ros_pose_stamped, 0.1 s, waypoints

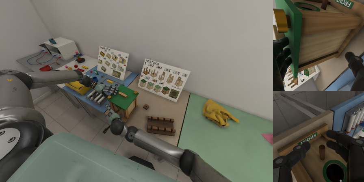R 366 288 84, 46 48 -74, 16 78 61, 32, tips 0 -26 145, 23 24 146, 0 24 146, -23 102 129. L 509 371 141, 12 -82 -56, -6 55 -83, 110, tips 0 65 145, 23 -63 146, 0 -63 147, -23 -63 147. Base. Head 20 48. Camera 122 26 730, 63 22 -75, 34 -94 0
right_pose: {position: {x: 0.3655, y: 0.2876, z: 0.0837}, orientation: {x: 0.153, y: 0.921, z: 0.297, w: 0.202}}
right_gripper: {position: 0.0318}
right_thumb: {thumb_x: 0.0000, thumb_y: -0.0257, thumb_z: 0.1450}
right_index: {index_x: 0.0230, index_y: 0.0238, index_z: 0.1464}
right_middle: {middle_x: 0.0000, middle_y: 0.0239, middle_z: 0.1464}
right_ring: {ring_x: -0.0230, ring_y: 0.1024, ring_z: 0.1292}
left_pose: {position: {x: 0.5090, y: 0.3708, z: 0.1412}, orientation: {x: -0.054, y: 0.881, z: -0.469, w: 0.040}}
left_gripper: {position: 0.1101}
left_thumb: {thumb_x: 0.0000, thumb_y: 0.0648, thumb_z: 0.1446}
left_index: {index_x: 0.0230, index_y: -0.0632, index_z: 0.1464}
left_middle: {middle_x: 0.0000, middle_y: -0.0630, middle_z: 0.1466}
left_ring: {ring_x: -0.0230, ring_y: -0.0629, ring_z: 0.1465}
base: {forward: 0.0000, left: 0.0000, turn_left: 0.000}
head: {pan: 0.342, tilt: 0.842}

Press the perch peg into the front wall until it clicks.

right_pose: {position: {x: 0.3775, y: 0.2898, z: 0.0837}, orientation: {x: 0.148, y: 0.923, z: 0.293, w: 0.200}}
right_gripper: {position: 0.0311}
right_thumb: {thumb_x: 0.0000, thumb_y: -0.0252, thumb_z: 0.1450}
right_index: {index_x: 0.0230, index_y: 0.0244, index_z: 0.1461}
right_middle: {middle_x: 0.0000, middle_y: 0.0236, middle_z: 0.1465}
right_ring: {ring_x: -0.0230, ring_y: 0.1024, ring_z: 0.1294}
left_pose: {position: {x: 0.5058, y: 0.3739, z: 0.1213}, orientation: {x: -0.061, y: 0.895, z: -0.441, w: 0.031}}
left_gripper: {position: 0.0956}
left_thumb: {thumb_x: 0.0000, thumb_y: 0.0650, thumb_z: 0.1446}
left_index: {index_x: 0.0230, index_y: -0.0275, index_z: 0.1475}
left_middle: {middle_x: 0.0000, middle_y: -0.0358, middle_z: 0.1487}
left_ring: {ring_x: -0.0230, ring_y: -0.0440, ring_z: 0.1486}
base: {forward: -0.0004, left: -0.0003, turn_left: 0.000}
head: {pan: 0.353, tilt: 0.841}
